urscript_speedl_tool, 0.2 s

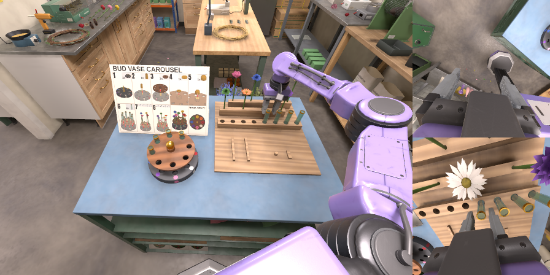R 277 523 602, -1 100 0, 100 1 -4, 34. L -543 193 49, 0 100 0, 92 0 38, 94. Base. Head -23 50. Camera 636, 0 76 65, 100 0 0

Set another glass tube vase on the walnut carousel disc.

speedl(in_tool([0.000, 0.000, 0.024, 0.00, 0.00, 0.00]), a=5) # right
rq_move(162) # right
speedl(in_tool([0.000, 0.000, 0.000, 0.00, 0.00, 0.00]), a=5) # left
rq_move(0) # left
set_base([0.000, 0.000, 0.00])
set_head([0.00, 0.00])
